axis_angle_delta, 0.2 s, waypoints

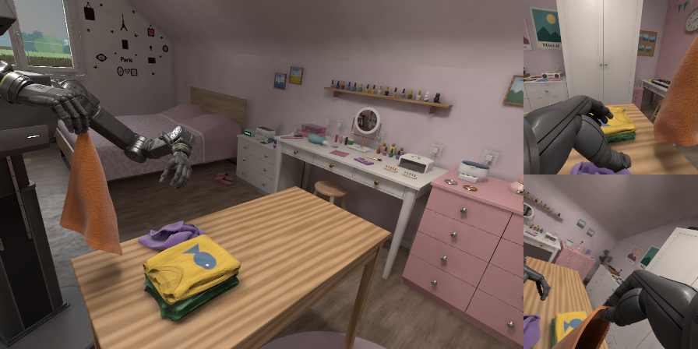R 496 -13 1219, 31 36 -88, 81 39 44, 0, tips 11 31 105, 14 42 105, 4 43 107, -10 38 102, -23 39 92. L 522 211 1011, -7 -72 -70, -95 26 -17, 60, tips 12 -3 105, 18 -75 106, 3 -75 105, -11 -76 102, -23 -75 92. Base. Camera 1125 -389 1387, -39 84 -37, 89 45 8

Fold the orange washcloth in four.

right position: 0.0 0.0 2.8; rotation: -0.10 0.50 -0.86 3.5; thumb: 0.4 1.9 -0.8; index: 0.2 -1.1 -0.4; middle: -0.1 -0.7 -0.3; ring: 0.0 0.0 0.0; little: 0.0 0.0 0.0
left position: 0.0 0.0 0.0; gripper: 6.0; thumb: 0.0 0.1 0.0; index: 0.0 0.0 0.0; middle: 0.0 0.0 0.0; ring: 0.0 0.0 0.0; little: -0.1 -0.3 -0.1
base: 0.0 0.0 0.0
